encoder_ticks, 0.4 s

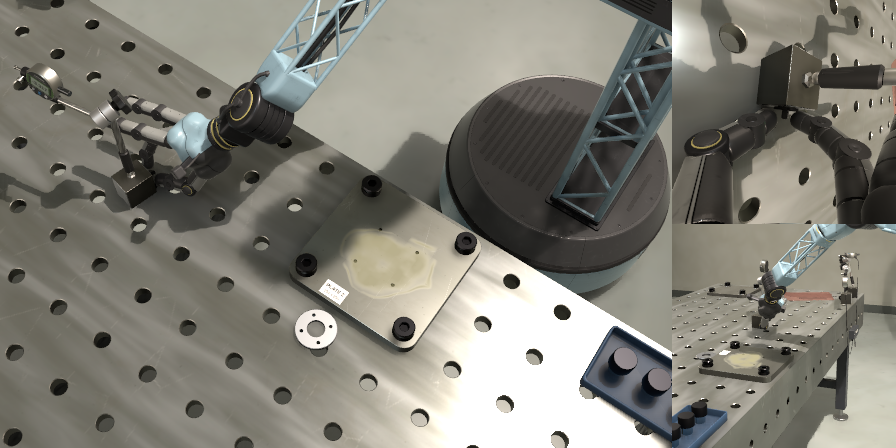R joints -67 73 5 59 -76 31 129, 530 906 38, 62 36 -70, 77 -10 62, 14, tips 0 -20 176, 30 121 160, 0 17 178, -30 125 157. Torso joints 562. Camera -181 1419 1298, 27 -42 -87, -82 -58 3
1281,2876,2100,2723,1185,2398,3510,14,0,-20,176,30,121,160,0,17,178,-30,125,157,562

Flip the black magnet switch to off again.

1281,2878,2100,2720,1185,2398,3510,12,0,-16,176,30,125,157,0,17,178,-30,125,157,562
